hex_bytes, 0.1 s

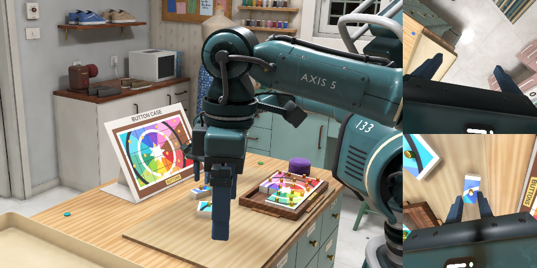R 16 630 1500, 1 100 0, -85 1 52, 30. L 38 279 564, 0 100 0, -14 0 -99, 110. Base. Camera 1569, 1 30 96, 100 -2 0

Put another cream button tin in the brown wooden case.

800800800800800800B91800800800800800800000800800800
